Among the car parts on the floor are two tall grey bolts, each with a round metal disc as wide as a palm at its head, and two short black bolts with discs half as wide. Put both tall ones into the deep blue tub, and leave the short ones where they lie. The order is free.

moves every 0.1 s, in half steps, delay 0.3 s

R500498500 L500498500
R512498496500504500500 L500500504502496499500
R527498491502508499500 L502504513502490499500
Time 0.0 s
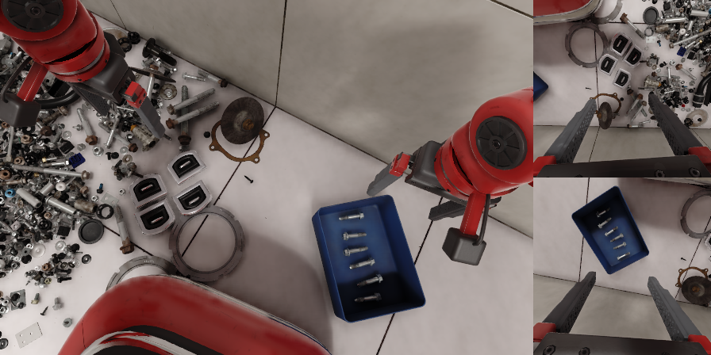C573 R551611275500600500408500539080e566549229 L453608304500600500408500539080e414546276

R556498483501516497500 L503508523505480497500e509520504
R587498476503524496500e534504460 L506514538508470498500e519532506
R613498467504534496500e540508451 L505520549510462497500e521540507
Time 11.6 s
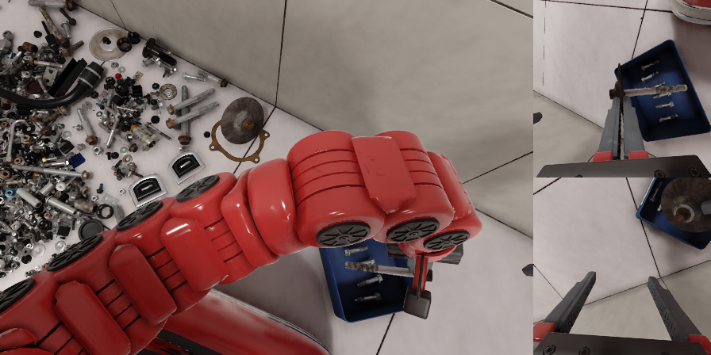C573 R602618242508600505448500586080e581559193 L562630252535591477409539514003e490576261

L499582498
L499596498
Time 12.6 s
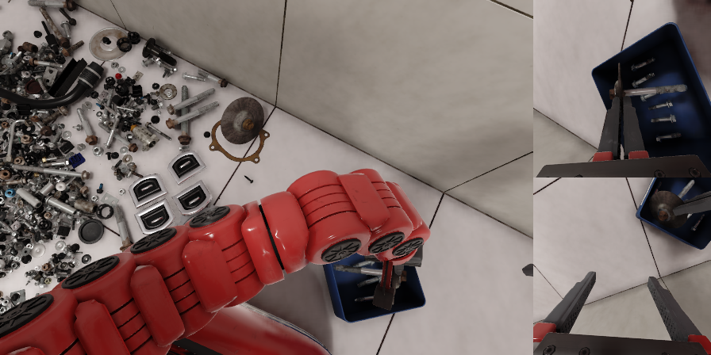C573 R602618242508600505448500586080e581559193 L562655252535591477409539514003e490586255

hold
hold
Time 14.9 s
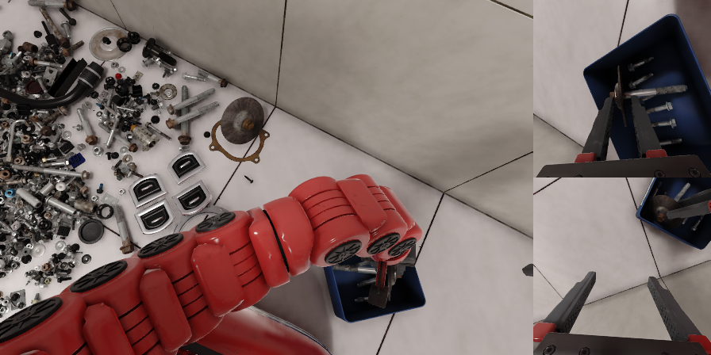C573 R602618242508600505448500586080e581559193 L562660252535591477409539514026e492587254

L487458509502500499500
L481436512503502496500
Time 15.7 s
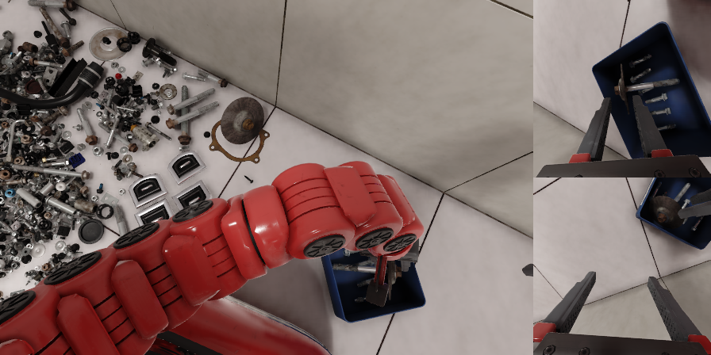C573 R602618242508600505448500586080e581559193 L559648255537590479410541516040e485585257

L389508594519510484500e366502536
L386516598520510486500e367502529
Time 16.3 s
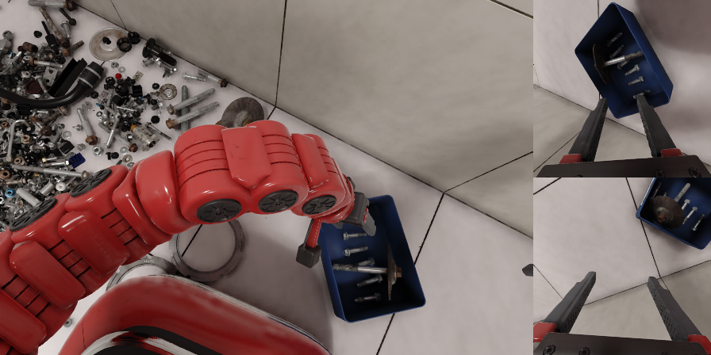C573 R602618242508600505448500586080e581559193 L540641272547588489417548529045e460584266

L389514599522508486500
L386516598522508486500
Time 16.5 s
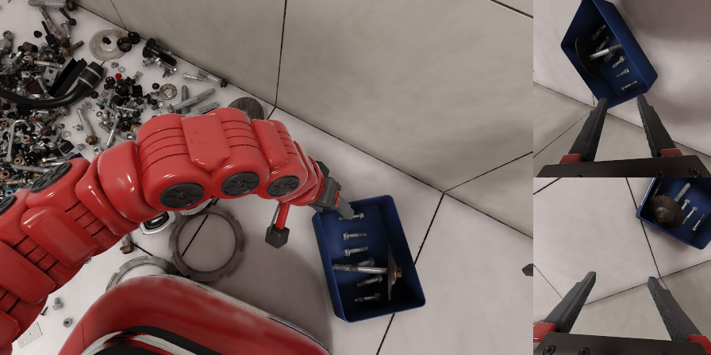C573 R602618242508600505448500586080e581559193 L531642279550586492420549534045e450584267

L387516600522506486500
L384516599522506486500
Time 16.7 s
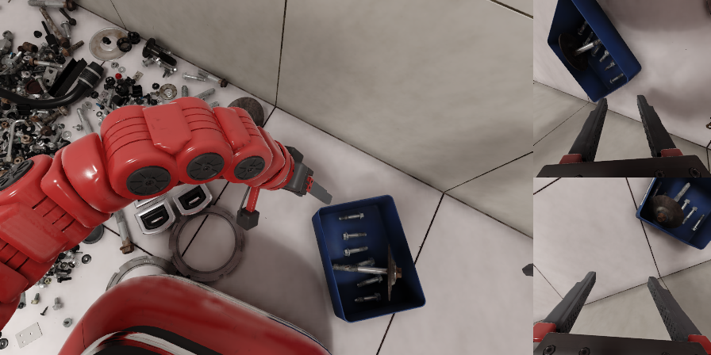C573 R602618242508600505448500586080e581559193 L523643287553584495423551538045e442584268

L386516598523506488500e432506499
L386514598523508488500
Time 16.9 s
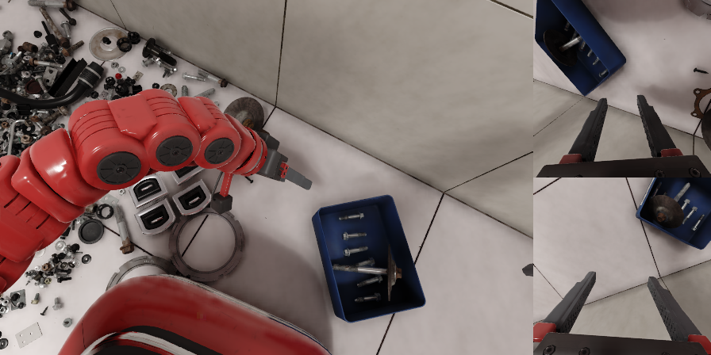C573 R602618242508600505448500586080e581559193 L515644294556583499425551542045e435584268

L386514598524506490500
L387512600526506489500
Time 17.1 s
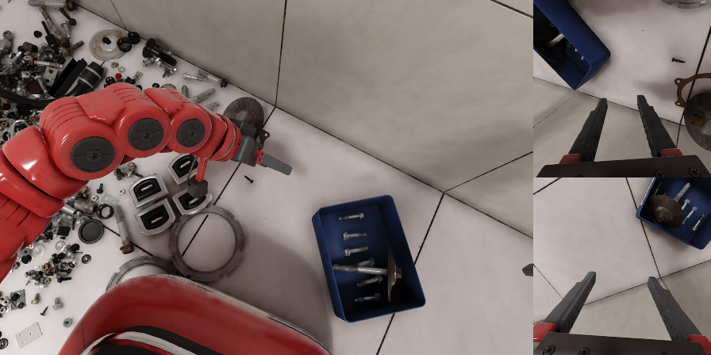C573 R602618242508600505448500586080e581559193 L506646301559581502428552546045e429585267

L390512596524506490500
L399512589522506491500
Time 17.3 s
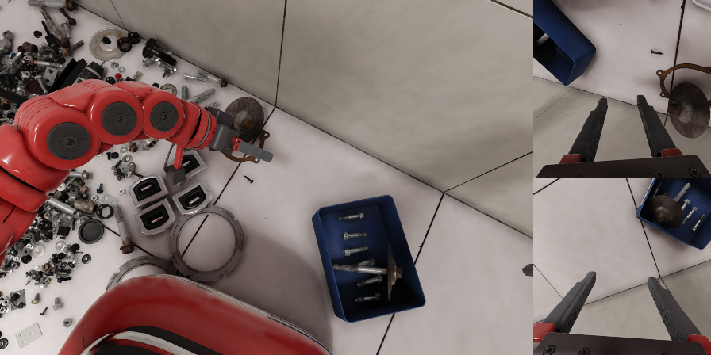C573 R602618242508600505448500586080e581559193 L498647309562578505430551550045e424585267

L414510573519504493500
L433506558515502495500
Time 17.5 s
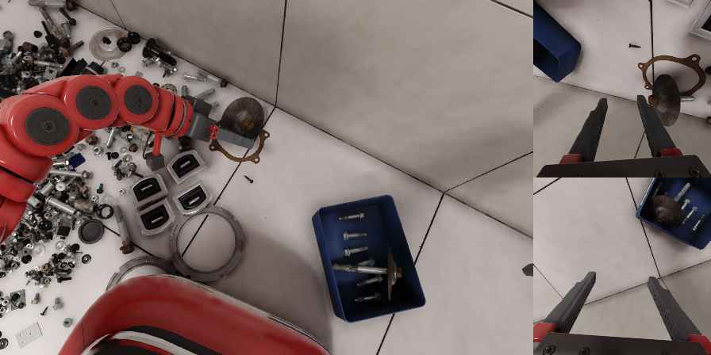C573 R602618242508600505448500586080e581559193 L489648316564576509433550555045e420586268

L453504540512502496500
L473502522
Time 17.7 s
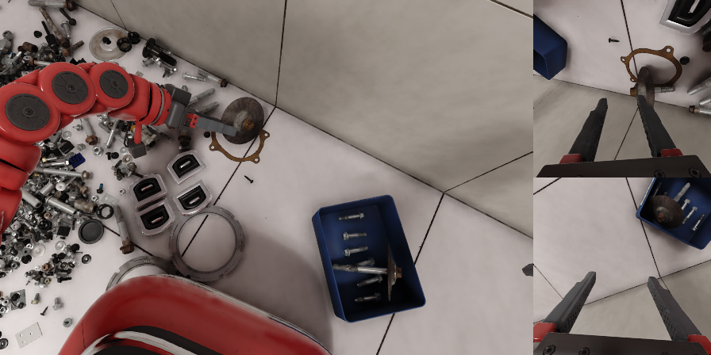C573 R602618242508600505448500586080e581559193 L481649323567574512435549559045e418587270

hold
hold
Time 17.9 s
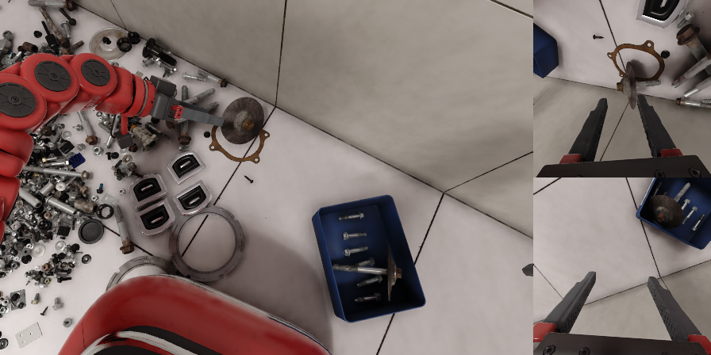C573 R602618242508600505448500586080e581559193 L475650328568572515437547561045e417587272

hold
hold
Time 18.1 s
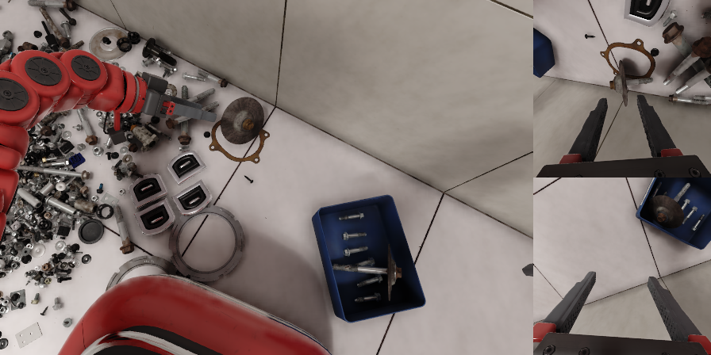C573 R602618242508600505448500586080e581559193 L472650331569571516438546563045e417588273

hold
hold
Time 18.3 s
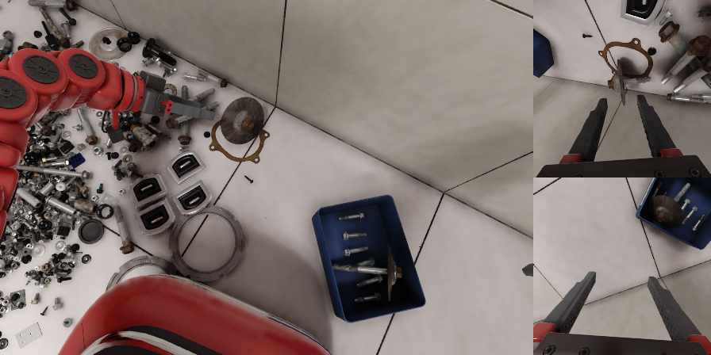C573 R602618242508600505448500586080e581559193 L472651331569570517438546563045e417588273

L511510504
L521522507
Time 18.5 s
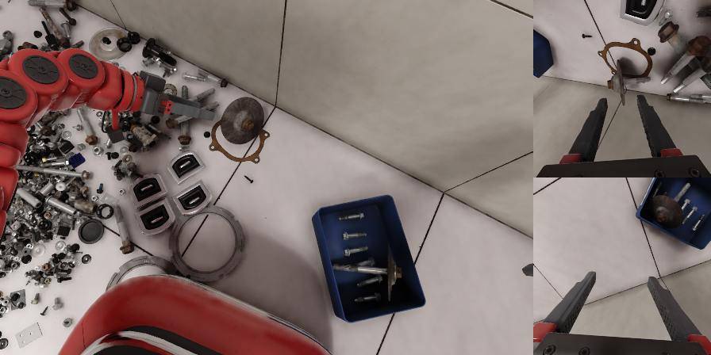C573 R602618242508600505448500586080e581559193 L472651331569571517438546563045e417588273

L536538509
L544546511
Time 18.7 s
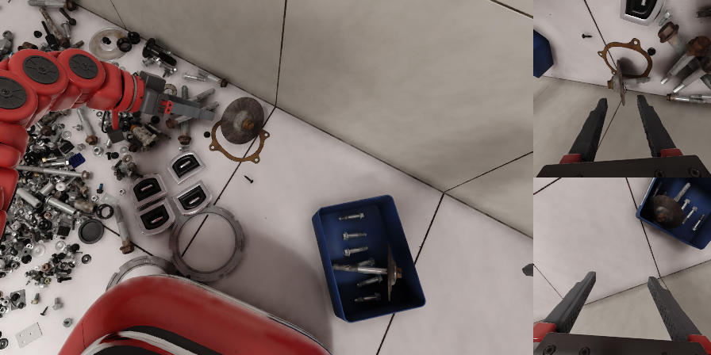C573 R602618242508600505448500586080e581559193 L472651331569571517437546563045e417588273

L548546511
L546544511
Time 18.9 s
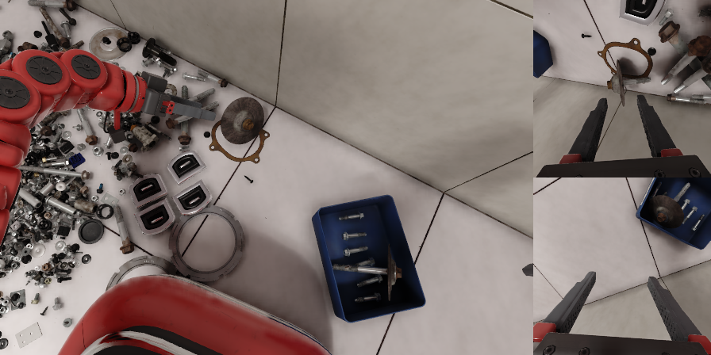C573 R602618242508600505448500586080e581559193 L473652332569571517438546563045e418588274

L539538511501500502500
L534534505
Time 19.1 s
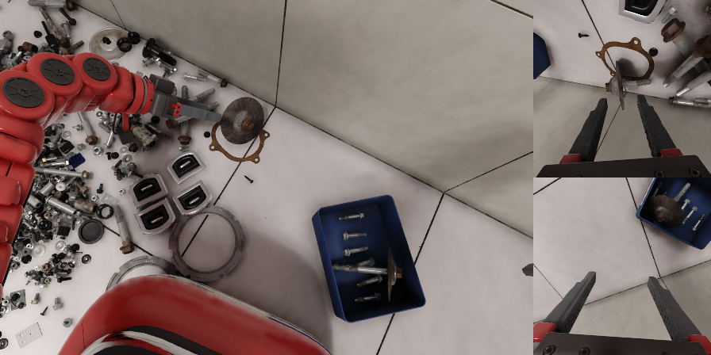C573 R602618242508600505448500586080e581559193 L476655332569570516438546563045e422589275

L522524504
hold
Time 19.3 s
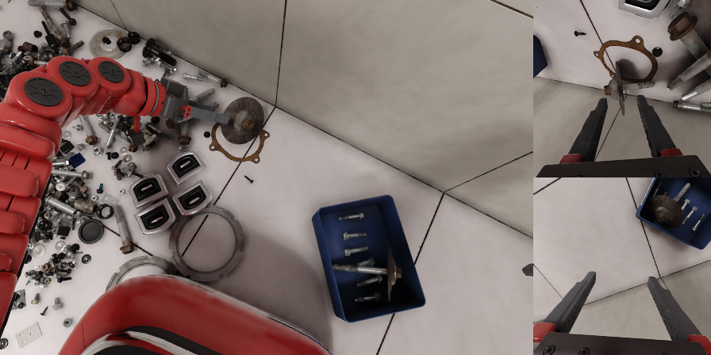C573 R602618242508600505448500586080e581559193 L479659334569570516438546563045e426591277

hold
L502500499500500500460
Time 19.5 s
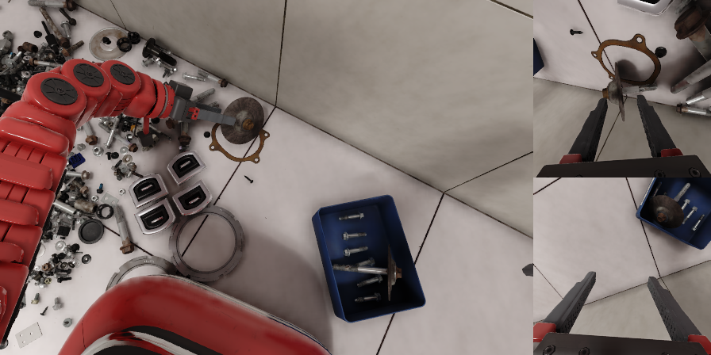C573 R602618242508600505448500586080e581559193 L482662334569571516438546563045e429591279

L500498500500500500460
L500498500500500500460
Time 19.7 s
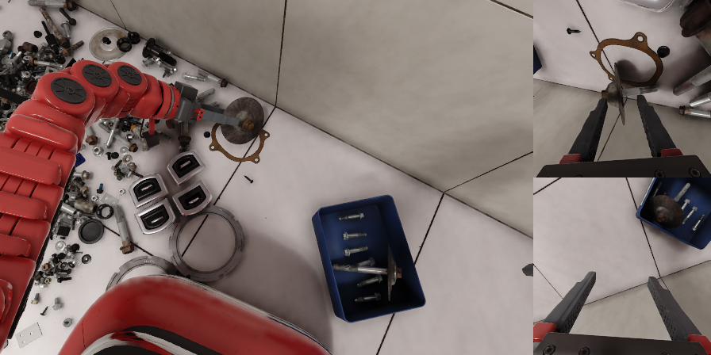C573 R602618242508600505448500586080e581559193 L484663334569571516438546563045e431591280

L500498500500500500469
hold
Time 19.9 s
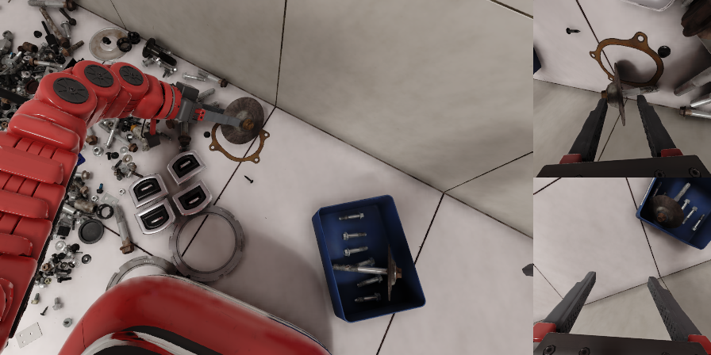C573 R602618242508600505448500586080e581559193 L484664334569571516438546563045e431591280

hold
L496500502501498502500
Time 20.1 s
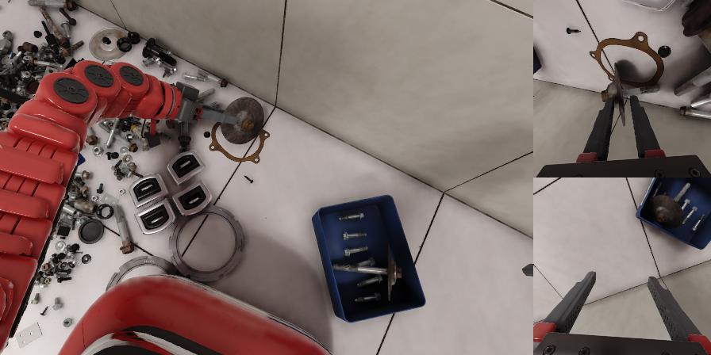C573 R602618242508600505448500586080e581559193 L484664334569571516438546563017e431591280

L501498497
L504494494
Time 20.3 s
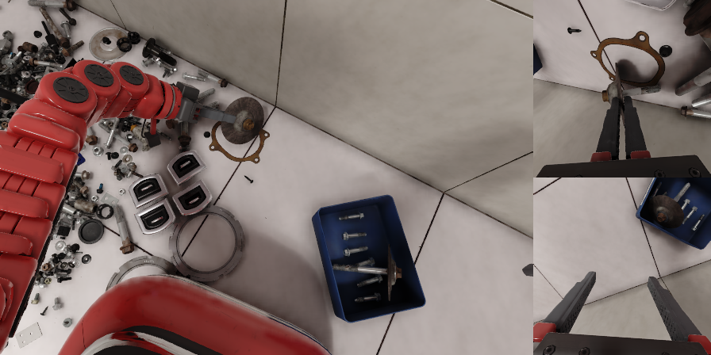C573 R602618242508600505448500586080e581559193 L484663334569570516438547563005e432591280

L508492489
L509492487
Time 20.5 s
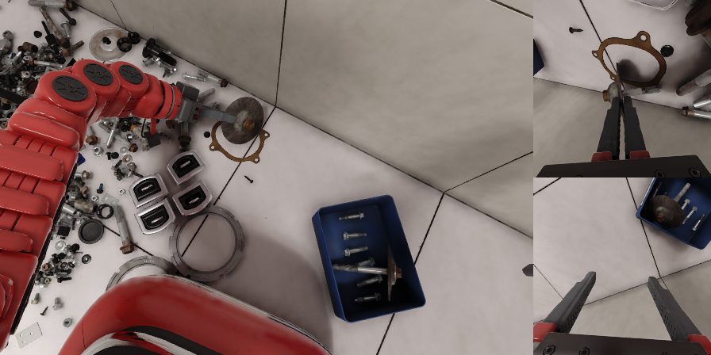C573 R602618242508600505448500586080e581559193 L484663334570570515439548563005e432591280

L510494488
hold
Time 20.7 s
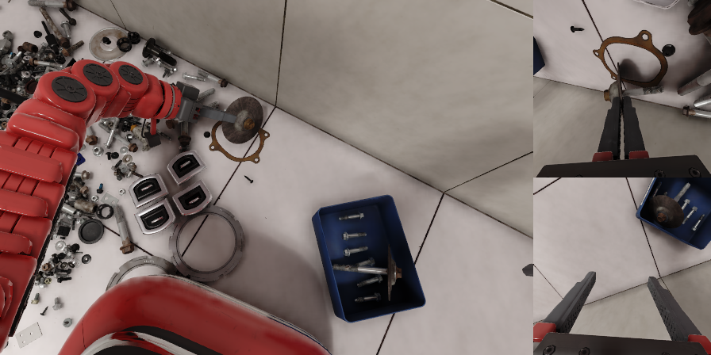C573 R602618242508600505448500586080e581559193 L485663334570570515439548563003e431591280

L504496496
hold
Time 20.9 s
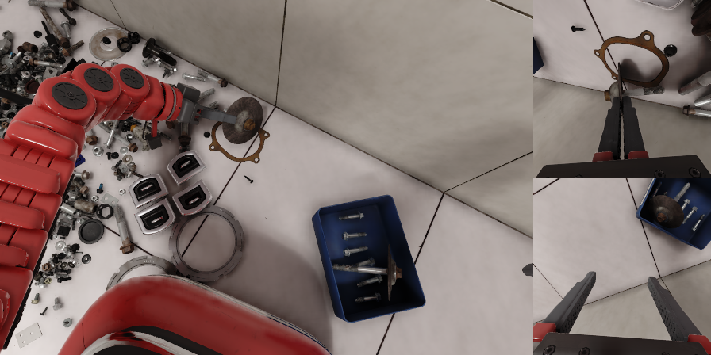C573 R602618242508600505448500586080e581559193 L485662333569570517437546563003e430592277

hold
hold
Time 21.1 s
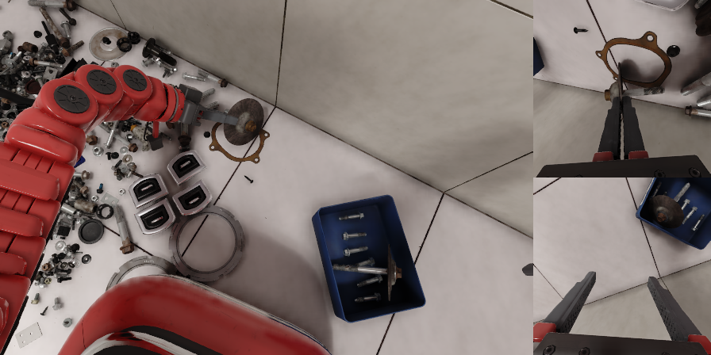C573 R602618242508600505448500586080e581559193 L486662332568571517437546563003e430592277

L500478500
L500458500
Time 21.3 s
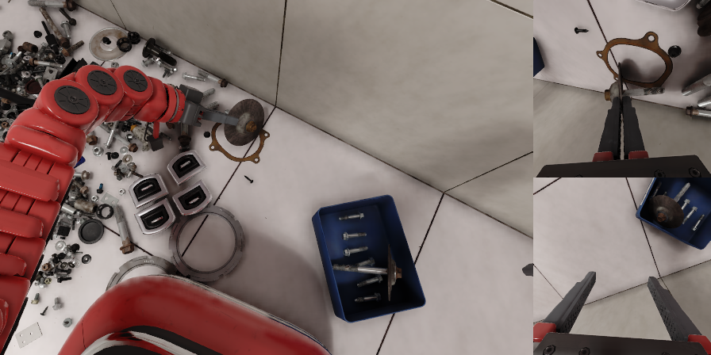C573 R602618242508600505448500586080e581559193 L486662332568571517437546563003e430592276

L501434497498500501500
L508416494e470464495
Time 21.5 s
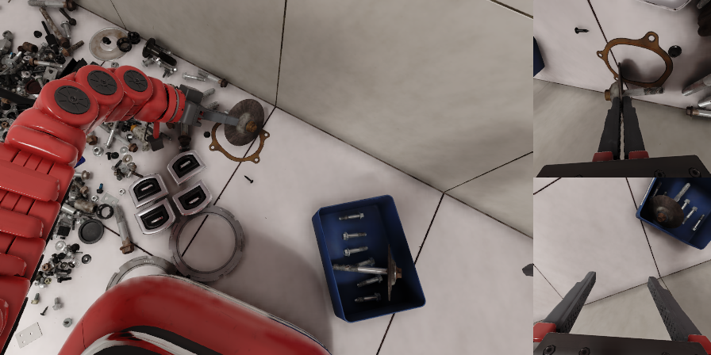C573 R602618242508600505448500586080e581559193 L486662332568571516437546563004e430592276

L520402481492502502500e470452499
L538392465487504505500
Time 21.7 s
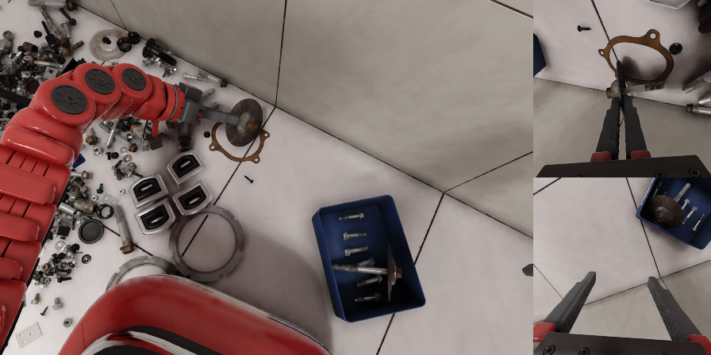C573 R602618242508600505448500586080e581559193 L486659332568571517437546563007e429592276

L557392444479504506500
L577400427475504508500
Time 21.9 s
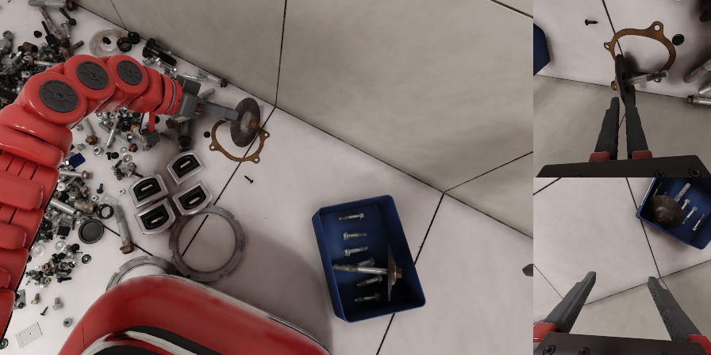C573 R602618242508600505448500586080e581559193 L486653332568572517437546562008e427590275

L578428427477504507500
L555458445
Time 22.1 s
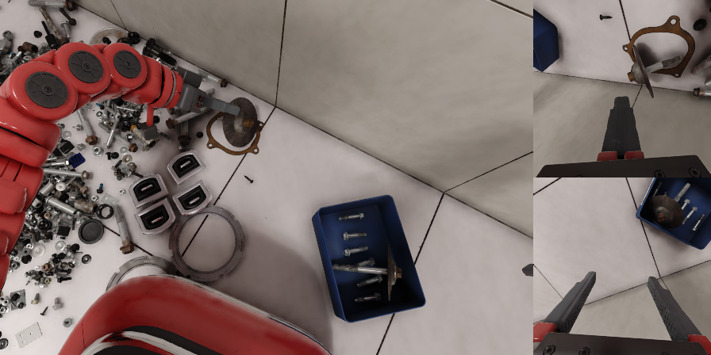C573 R602618242508600505448500586080e581559193 L489645329567573514437547561000e425586275

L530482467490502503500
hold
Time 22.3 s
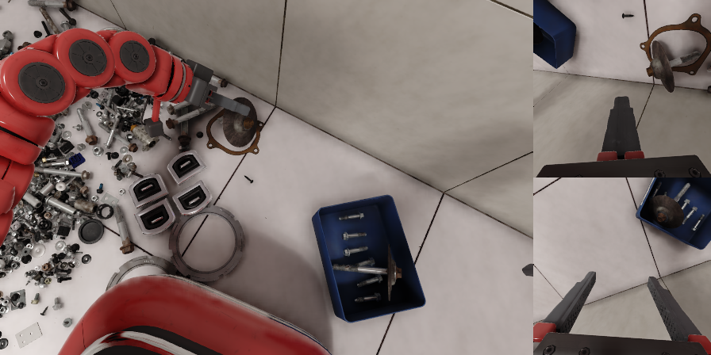C573 R602618242508600505448500586080e581559193 L495637324565575509436549559000e425581276

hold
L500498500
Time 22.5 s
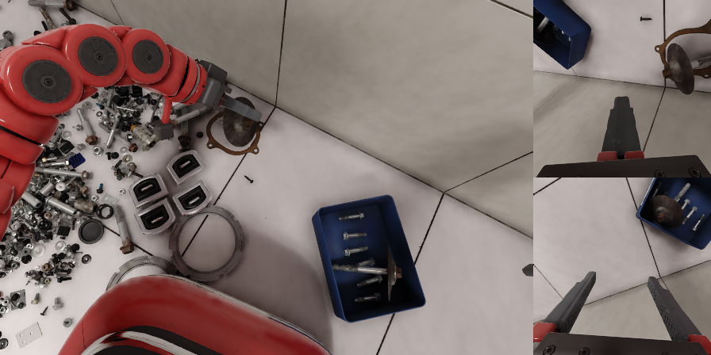C573 R602618242508600505448500586080e581559193 L499634320564577505435551557000e426579276

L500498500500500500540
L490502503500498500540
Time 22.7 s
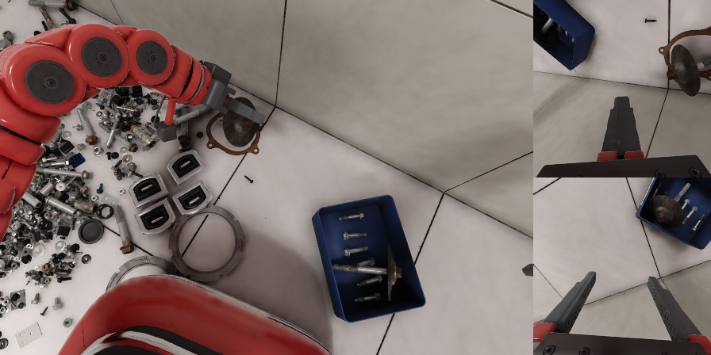C573 R602618242508600505448500586080e581559193 L500634319564577504435551557000e427579276

L477510507500494500540
L454520516497488499540
L434532524496482500500
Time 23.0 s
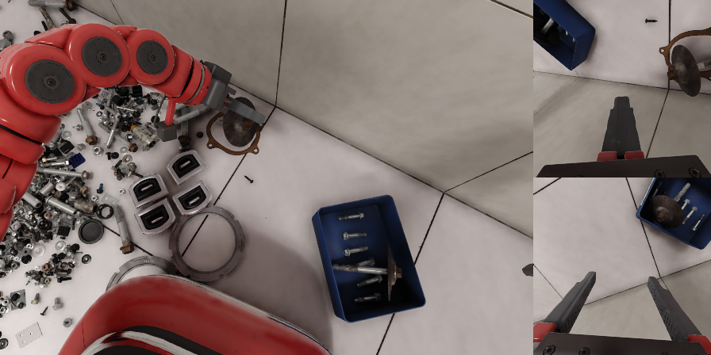C573 R602618242508600505448500586080e581559193 L500634319564577504435551557000e427579276

L415542532495476498500
L400550537495470498500
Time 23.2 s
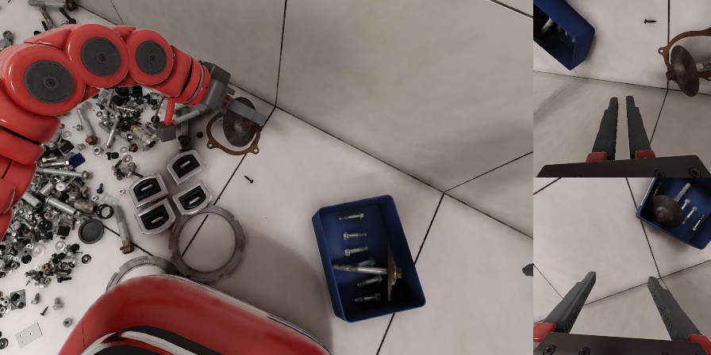C573 R602618242508600505448500586080e581559193 L499634319564577504435551556019e426579276

L396552539495470498500
L400550537495470498500
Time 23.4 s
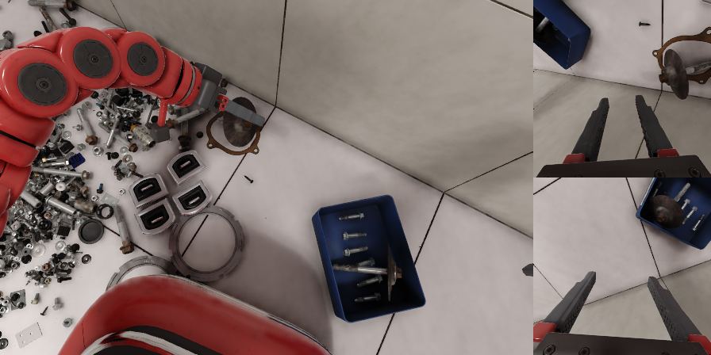C573 R602618242508600505448500586080e581559193 L495637321564577506433552553045e424580275

L419540530495476498500
L437530523497482499500
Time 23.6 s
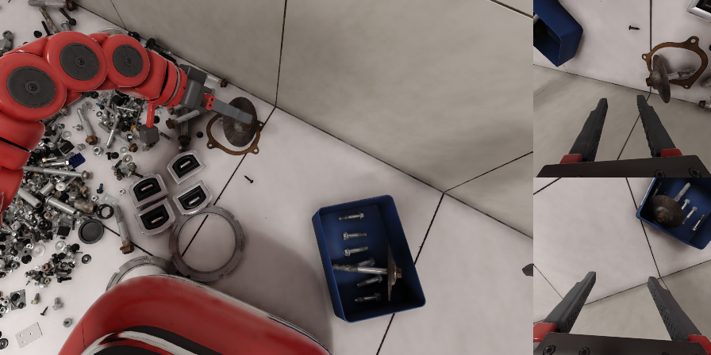C573 R602618242508600505448500586080e581559193 L488640323564576509430553548045e421581274

L458518514497488499500
hold
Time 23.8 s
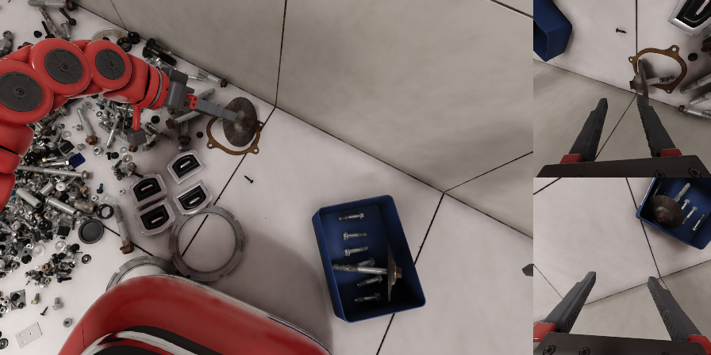C573 R602618242508600505448500586080e581559193 L481644326563576513427554541045e418583272

L490502503
hold
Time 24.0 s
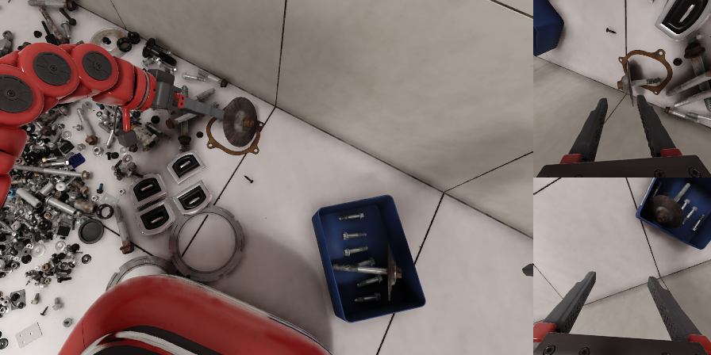C573 R602618242508600505448500586080e581559193 L475647328563576515425555536045e417584272

hold
hold
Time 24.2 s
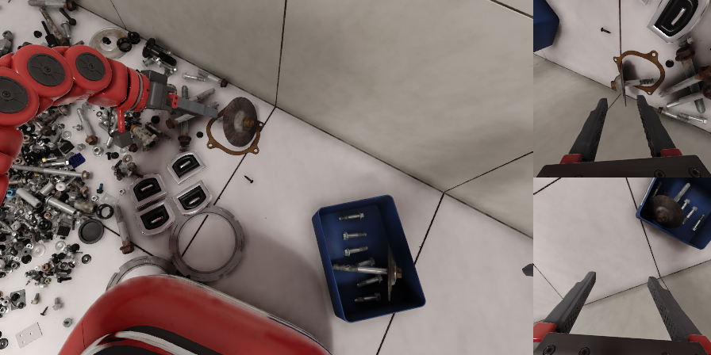C573 R602618242508600505448500586080e581559193 L473648329563576516424556534045e416585272

L510508506496502502500
L521520514493506504500
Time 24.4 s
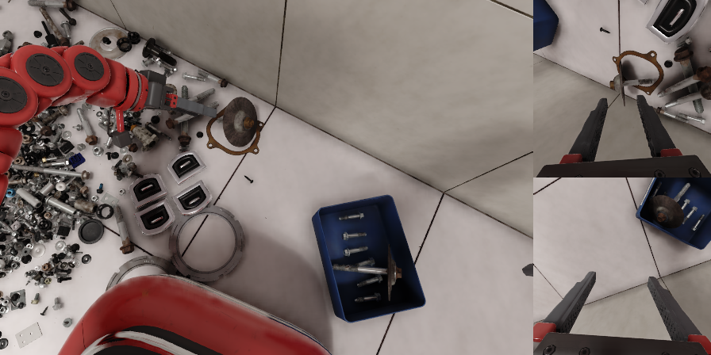C573 R602618242508600505448500586080e581559193 L472648329563576516424556534045e416585272

L535534520489508505500
L542544521488510506500
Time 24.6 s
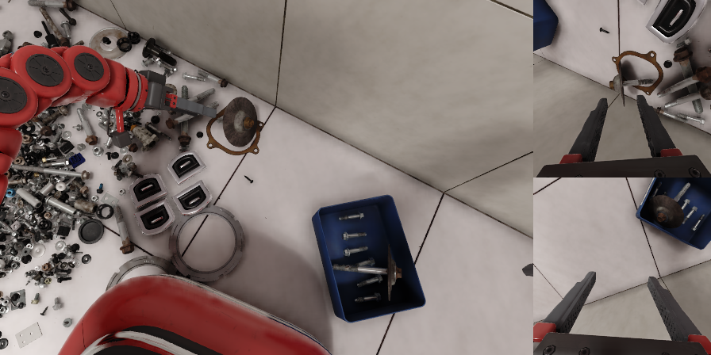C573 R602618242508600505448500586080e581559193 L472648329563576516424555534045e416585272

L547546517489508505500
L543546510
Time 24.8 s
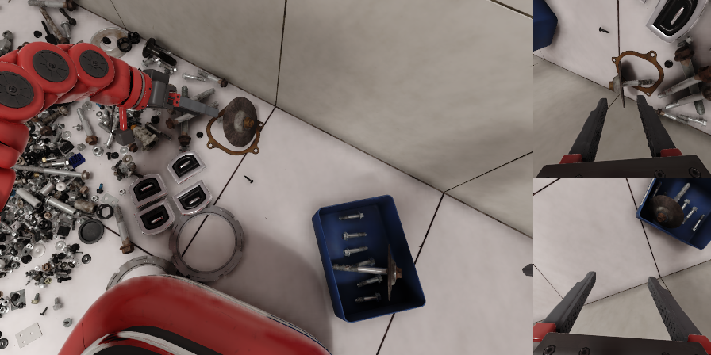C573 R602618242508600505448500586080e581559193 L473650330562577514424556534045e418585273

L538542505
L533536503
